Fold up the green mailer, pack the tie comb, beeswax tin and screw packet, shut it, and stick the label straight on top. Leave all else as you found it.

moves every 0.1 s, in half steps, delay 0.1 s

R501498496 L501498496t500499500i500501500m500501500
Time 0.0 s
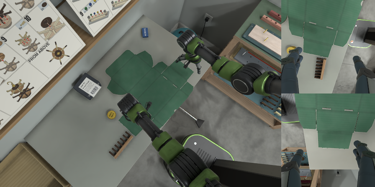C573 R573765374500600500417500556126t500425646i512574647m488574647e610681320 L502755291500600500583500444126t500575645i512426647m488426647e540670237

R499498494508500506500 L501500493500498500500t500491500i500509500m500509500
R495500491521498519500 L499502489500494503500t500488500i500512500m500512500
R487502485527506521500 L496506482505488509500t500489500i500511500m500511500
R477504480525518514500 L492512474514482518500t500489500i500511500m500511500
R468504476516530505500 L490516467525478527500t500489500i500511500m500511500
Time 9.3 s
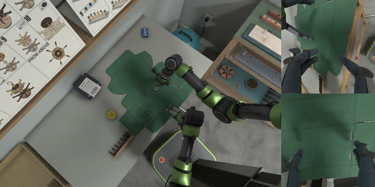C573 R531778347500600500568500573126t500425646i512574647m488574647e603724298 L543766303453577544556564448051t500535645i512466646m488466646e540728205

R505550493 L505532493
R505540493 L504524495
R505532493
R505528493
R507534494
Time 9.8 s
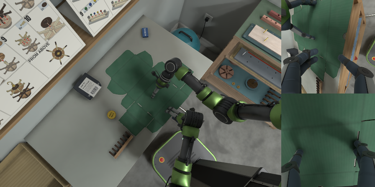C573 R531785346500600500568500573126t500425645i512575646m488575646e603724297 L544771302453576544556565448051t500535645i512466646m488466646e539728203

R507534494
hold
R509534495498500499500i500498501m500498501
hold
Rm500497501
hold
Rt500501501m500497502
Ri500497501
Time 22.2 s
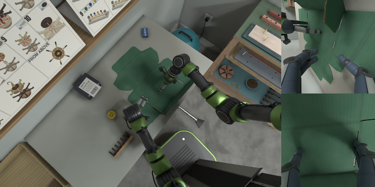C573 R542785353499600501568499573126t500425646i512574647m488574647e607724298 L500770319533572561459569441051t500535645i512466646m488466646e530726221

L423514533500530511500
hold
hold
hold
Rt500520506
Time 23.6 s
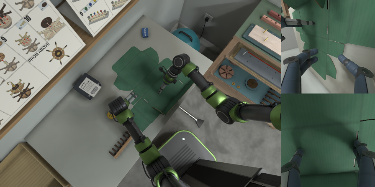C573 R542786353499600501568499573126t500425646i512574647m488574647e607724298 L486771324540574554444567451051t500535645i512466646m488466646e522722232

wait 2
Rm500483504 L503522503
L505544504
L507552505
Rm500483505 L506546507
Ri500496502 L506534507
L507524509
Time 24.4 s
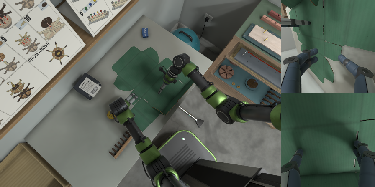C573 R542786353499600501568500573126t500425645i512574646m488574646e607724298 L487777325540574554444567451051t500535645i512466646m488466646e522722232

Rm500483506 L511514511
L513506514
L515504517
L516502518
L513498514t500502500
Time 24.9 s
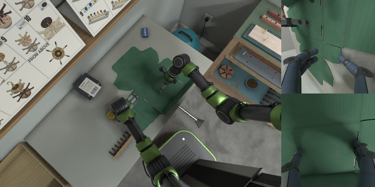C573 R542786353499600501568499573126t500425646i512574647m488574646e607724298 L488780326540574554444567450050t500534645i512466646m488466646e522722233

Ri500496502 L512496514t500501501
Rt500519506 L510490513
Rm500482506 L511484511
L510476513t500496500
L512468514t500494500
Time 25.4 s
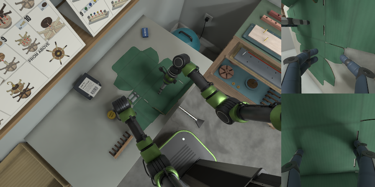C573 R542786353499600501568499573126t500425646i512574647m488574647e607724298 L489779327539575554444566450057t500540646i512466646m488466646e522722233

Rm500482505 L515460517504500500500t500492499
L522454520511502500500t500490499
Ri500496501 L530454526514502502500t500489499
L537456531519502502500t500488499
L545464538519502502500t500488499
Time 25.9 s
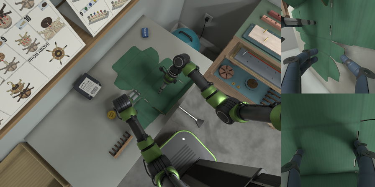C573 R542785353499600501568500573126t500426646i512574647m488574646e607724298 L490771329538573556443567452057t500541646i512466646m488466646e523722233

L550474545517502501500t500487499
Rt500517505 L556484552513502499500
Ri500494502 L557496555t500497501
Rm500480506 L554504553t500505503
Rt500517505 L545502552t500508502
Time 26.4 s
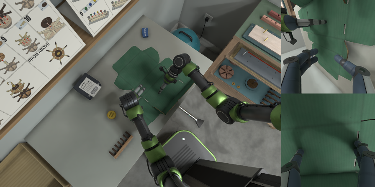C573 R543785353499600501568500573126t500426646i512575646m488575646e607724298 L498765336537569562441569458042t500525644i512466646m488466646e526723232

Rt500517505i500495502 L543510547t500508501
L540520543
L536530537
L531536535
Rt500516506 L525540528
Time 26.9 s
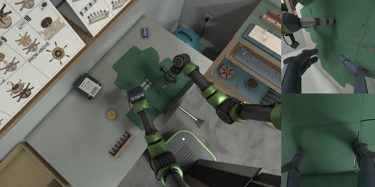C573 R543786353500600501568499573126t500426645i512574646m488574646e607724298 L506768344538568563442570459051t500534646i512466646m488466646e527721237

L519544521
L515542515
L510538513
Rt500516505 L507526509
Ri500495503 L501510503
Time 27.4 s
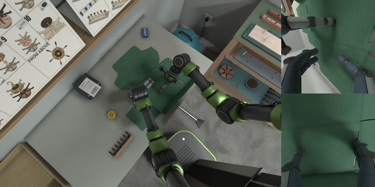C573 R543785353499600501568500573126t500425646i512574646m488574647e607724298 L510775348538568563442570459051t500535646i512466646m488466646e527720240

L489478489
L473446471
L455428453
Ri500494502 L443428439
Rt500515505 L433442428
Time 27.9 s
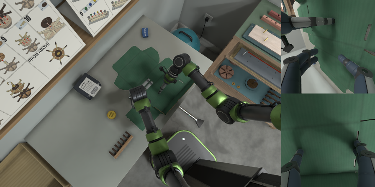C573 R543785353499600501568499573126t500426646i512574647m488574647e607724298 L507771345538568563442570459051t500535646i512466646m488466646e527721237

Ri500494501 L429454426
L446472442
hold
hold
Ri500495502
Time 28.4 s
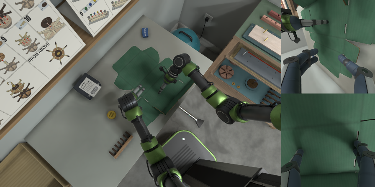C573 R543785353499600501568500573126t500425646i512574646m488574647e607724298 L496762333538568563442570459051t500535646i512466646m488466646e526723231

L499500502
hold
L496504498
Rt500514505 L477520484491500501500
Rt500514504 L455538468483500504500
L447554462480500502500
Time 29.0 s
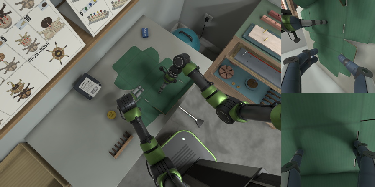C573 R543785353499600501568500573126t500425646i512574646m488574647e607724298 L495762332538568562442570459051t500535646i512466646m488466646e525723230

L452562464482500501500
L471566477487500495500
Rt500514505 L486566487491500492500
L498560499
L508548508
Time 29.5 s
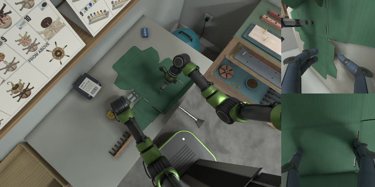C573 R543786353500600501568499573126t500425645i512574646m488574647e607724298 L487773326539574555442566452051t500535646i512466646m488466646e522722232

L518532519
L527514529
Ri500496502 L527490529
L522466525
L518454519504500502500
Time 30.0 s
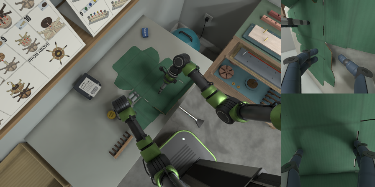C573 R543786353500600501568499573126t500425645i512574647m488574647e607724298 L490779328540574554444567451051t500535646i512466646m488466646e522722234

L517450516508500501500
L521454518513500501500
L526454522516502503500
Rt500514506 L532460527516502503500
L538464533516502504500
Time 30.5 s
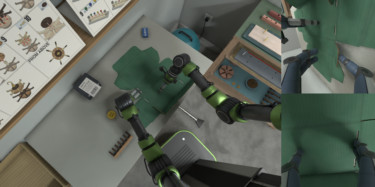C573 R543786353500600501568499573126t500425645i512574647m488574647e607724298 L493770332540571558443568455052t500535646i512466646m488466646e523722233

L542472540
Rt500514505 L544480545
L545492547
L544502549t500499499
Rt500514504 L543514547
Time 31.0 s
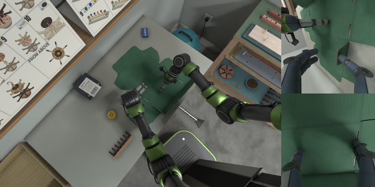C573 R543785354499600501568500573126t500425646i512574647m488574647e607724298 L500765339539568562441570460052t500536646i512466646m488466646e526722234

L540522543
L536532539
L532538533
L525544528
L519544521
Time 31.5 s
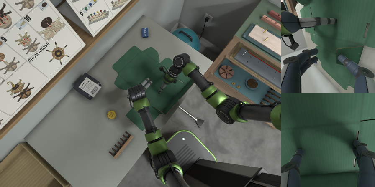C573 R543786353500600501568499573126t500425645i512574647m488574647e607724298 L508769346539568562441570460051t500535645i512466646m488466646e527721239

Rt500513505i500497501 L515542517
L511538511t500500501
L508528508t500501501
L502512501
L489478489
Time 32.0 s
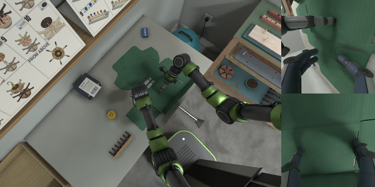C573 R543785354500600501568499573126t500425646i512574647m488574647e607724298 L511776349539568562441570460051t500534645i512466646m488466646e527720241

L474446474
Rm500482506 L456428455
L443428441
Rt500514504m500482505 L430440429
L429456426
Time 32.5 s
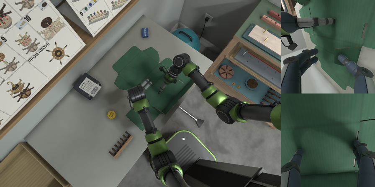C573 R543785354500600501568499573126t500425646i512574647m488574647e607724298 L505768344539568562441570460051t500535646i512466646m488466646e527721237

L445472444
Rm500482505 L468486467
Ri500497501
Rt500513505
L500500500500500500500
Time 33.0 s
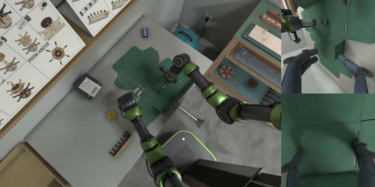C573 R543786353500600501568499573126t500425645i512574647m488574647e607724298 L496762334539568562441570460052t500535646i512466646m488466646e525723231

hold
hold
R510496496499496502500t500512502i500494500m500487502 L507472503502488494500t500504500i500496500m500496500
R516464498503490503500t500514501i500488500m500486501 L516446504504472486500t500512500i500487500m500487500
R528448505513472510500i500487500m500487500 L527438507506452476500t500520500i500480500m500480500
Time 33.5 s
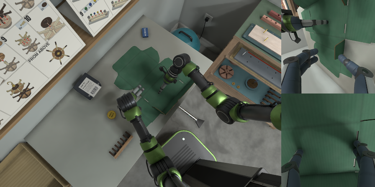C573 R543785354500600501568499573126t500425645i512573646m488573646e607724298 L496761333539568563442571460053t500536646i512466646m488466646e525723231

R538440518527452518500t500511500i500488500m500489500 L537444505509436469500t500525500i500475500m500475500
R547446527540436523500t500509499i500489500m500491499 L541460500509424463500t500526500i500474500m500474500
R551452534547430527500t500509499i500488500m500489499 L544470499508420460500t500518500i500482500m500482500
R549456543551428524500t500510500i500488500m500489500 L540480502505418457500t500512499i500488499m500488499
R548458551553428523500t500511500i500488500m500488500 L539488506502418453500
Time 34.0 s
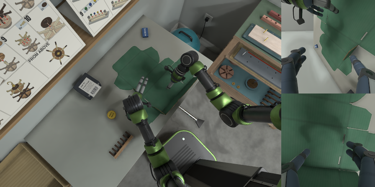C573 R549777357487598516545492589090t500445646i512553647m488553647e613726292 L501751335522558578475581447121t500570646i512432647m488432647e530725225

R549458558555428519500t500512500i500488500m500488500 L538496507499418452500i500497500m500497500
R551458559557426515500t500511500i500488500m500488500 L538502507497420451500
R556456557559426510500t500510500i500495500m500495500 L539508506494420452500
R561458552560426506500t500505500i500496500m500495500 L542514505492420453500
R567464548558426501500t500505499i500495499m500496499 L542522503488420451500
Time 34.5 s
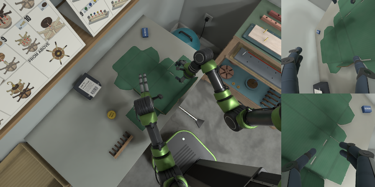C573 R558768369461585537504462592058t500462646i512536647m488537647e618727288 L508750337496556583530580448126t500575645i512426647m488426647e534726221

R570470540556424496500t500515497i500486498m500487498 L541528500486420451500
R574482531551422491500t500505499i500497500m500497500 L542532498484422450500
R575494519549420488500t500497501i500503501m500502501 L540536497482422451500
R577510502543418486500 L541538496479422452500
R578524485537416483500t500495501 L542542494477422451500
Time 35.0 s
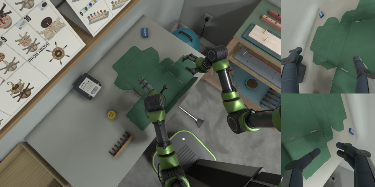C573 R571763377442571540463433564043t500470645i512530646m488531646e621728284 L515755338475567569575559469126t500575645i512426647m488426647e535726222

R574538464529414484500 L543542490475424450500
R568550448521416485500 L542542488475424452500
R554552440515426489500 L540538487473424452500
R539550438509438493500 L539538486472424453500
R527542442504450495500 L538534488472424453500
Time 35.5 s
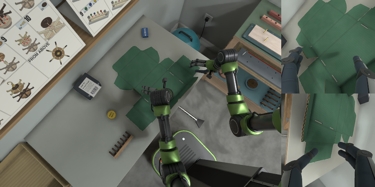C573 R584769371431570519433429522051t500465646i512533647m488533647e623728279 L523764336470585542595530507126t500575645i512426647m488426647e536725227

R518536447501460498500 L535530489472424453500
R510530452500470500500 L533526490472422453500
R503526458500476500500 L530524491471424455500
R494520463500482500500 L525530491472428458500
R485516468500488500500 L520540493477438462500
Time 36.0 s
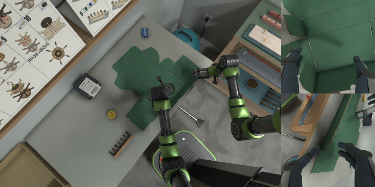C573 R587777361429571502429429502051t500465646i512533647m488533647e623728275 L530770334485598513586507550126t500575645i512426647m488426647e536724232

R477514473 L513556495485456474500
R475510476 L508566497492474483500
R479506482 L503554497
hold
hold
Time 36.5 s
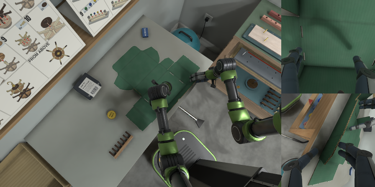C573 R584779357430571498429429498051t500465646i512533647m488533647e624728272 L533780333500600500569500572126t500575645i512426647m488426647e535723235

L500504496
hold
hold
hold
hold
hold
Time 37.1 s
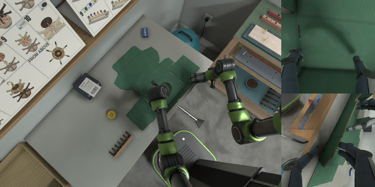C573 R583780356429571498429429498051t500465646i512533647m488533647e624728271 L533782333500600500569500573126t500575645i512426647m488426647e535723234

L498498495
L497496492
hold
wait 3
L501502498
L501516498
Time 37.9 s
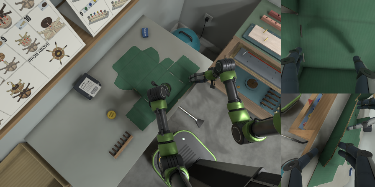C573 R583780356429571498429429498051t500465646i512533647m488533647e624728271 L532781332500600500569500573126t500575645i512426647m488426647e535723234

L502530496
L502536494
L502534494
L502532494
L503534493
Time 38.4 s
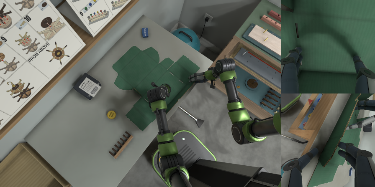C573 R583780356429571498429429498051t500465646i512533647m488533647e624728271 L533785332500600500569500573126t500575645i512425646m488425646e535723234

L502534490
L502534490i500503501m500503501
Li500504501m500504501
L500534489498500499500i500505502
Lm500505502
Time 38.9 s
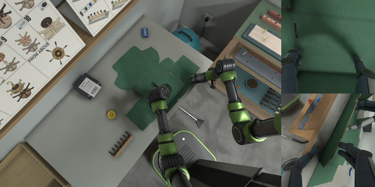C573 R583780356429571498429429498051t500465646i512533647m488533647e624728272 L533786332500600501569500573126t500575645i512423645m488423645e535723235

Li500506502
R497498503 Li500506502m500506503
R485490515500496500500 Li500507503
R469482528500492500500 Lm500507503
R456474538500480500500 Li500507503m500507503
R449472537500468500500 Lm500507503
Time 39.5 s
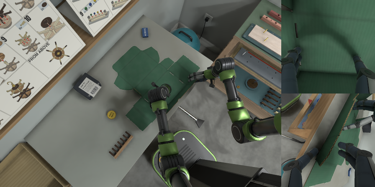C573 R581778358429571497429429496051t500465646i512533647m488533647e623728273 L533786332499600501569500573126t500576645i512424646m488424646e535723235

R444472530500458500500 Li500508503m500508503
R439472520500452500500
R436474508500450500500 Lt500499501m500508504
R432478495500450500500 Li500509504m500509504
R434484481498450499500
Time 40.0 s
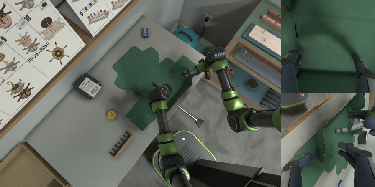C573 R571773361433571478433429477052t500464646i512533647m488533647e620728287 L533786332499600500569500573126t500576645i512425646m488424646e535723234

R437488469500452500500
R444494457500452500500 Li500509503m500510503
R454500446499452502500t500502499 Lt500498500
R465506439499454502500 Li500509503m500510504
R476510433499458502500 Li500509503m500510504
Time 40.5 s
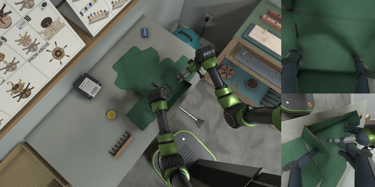C573 R560771354444571458443430457052t500464645i512533647m488533647e616727292 L533786332499600500569501573126t500576645i512425646m488425646e535723234

R488516432500470500500 Lt500497501
R498520432500482500500t500501500 Lt500497502
R502516449 Li500510504m500511504
R502510475
R499494523498504499500 Lm500511504
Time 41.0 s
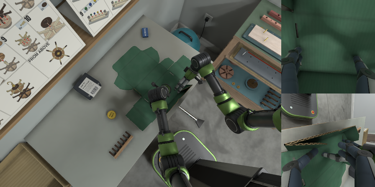C573 R559774342451571449451430448050t500466645i512533647m488533647e618727286 L533786332499600500569501573126t500576645i512425646m488425646e535723235

R497482564498512499500t500500501 Lt500496502m500511504
R502478588498526499500 Li500510503
R509478591500536500500
R521484585500542500500t500499500 Lm500512504
R528488582500544500500
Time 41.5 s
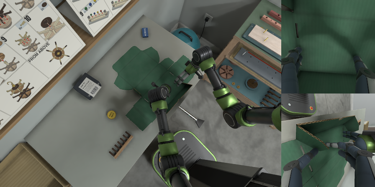C573 R559771353445571455445429455050t500466646i512533647m488533647e616727292 L533785332499600500569501573126t500576645i512425646m488425646e535723234

R526492587502536501500 Lt500495502i500511504
R518494597504526502500
R496494607508504501500
R474496613511482500500
R456496614513466501500 Lm500513504
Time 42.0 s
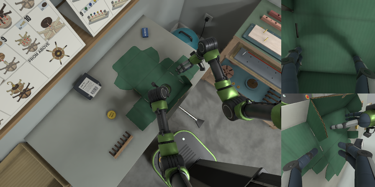C573 R562769371438571467439429464051t500465646i512533647m488533647e615725300 L533785332499600500569500573126t500576645i512425646m488425646e535723235

R447498614513458501500 Lt500495502
R448506608513458501500
R452512597513462501500 Lt500494502
R467514568511474500500 Li500512504m500514505
R481510540
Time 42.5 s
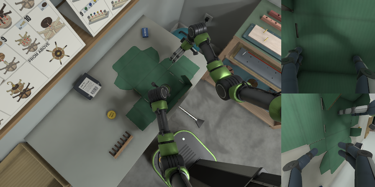C573 R553770391447573457452432445051t500465646i512533647m488533647e606714323 L533786332499600500569501573126t500576645i512425646m488425646e535723234

hold
R498502506502498501500 Lt500494503
Lm500515505
Li500513504
hold
Lm500515505
Lt500493503
R497502501
R497502503 Li500513505m500516505
hold
